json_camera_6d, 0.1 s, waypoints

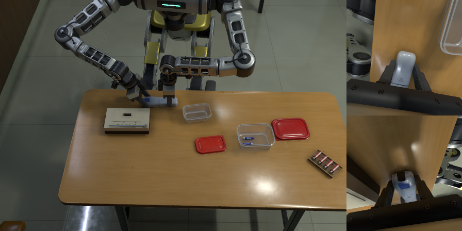R -112 -62 1632, 48 56 68, 1 -77 63, 48. L -15 -65 1627, 2 63 78, 0 78 -63, 41. Base. Camera 1755, -1 -64 -77
{"right": {"position": [-0.112, -0.062, 1.632], "rotation": [-0.876, 0.297, 0.380, 0.011, -0.775, 0.632], "gripper": 0.048}, "left": {"position": [-0.015, -0.065, 1.627], "rotation": [1.000, -0.011, -0.018, -0.003, 0.776, -0.631], "gripper": 0.041}, "base": [0.000, 0.000, 0.000]}

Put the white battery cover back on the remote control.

{"right": {"position": [-0.111, -0.062, 1.632], "rotation": [-0.876, 0.302, 0.375, 0.009, -0.769, 0.640], "gripper": 0.038}, "left": {"position": [-0.019, -0.065, 1.627], "rotation": [1.000, 0.003, -0.018, -0.014, 0.774, -0.633], "gripper": 0.036}, "base": [0.000, 0.000, 0.000]}
